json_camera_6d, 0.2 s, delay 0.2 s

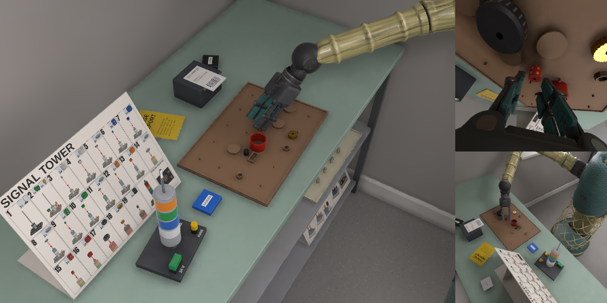R 93 -96 1540, -56 71 43, 38 68 -63, 33. Base. Camera 1122, 0 -68 -74
{"arm": {"position": [0.093, -0.096, 1.540], "rotation": [0.738, 0.186, 0.649, 0.382, 0.677, -0.629], "gripper": 0.033}, "base": [0.000, 0.000, 0.000]}

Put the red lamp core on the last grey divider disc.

{"arm": {"position": [0.093, -0.092, 1.544], "rotation": [0.737, 0.186, 0.649, 0.382, 0.678, -0.628], "gripper": 0.033}, "base": [0.000, 0.000, 0.000]}
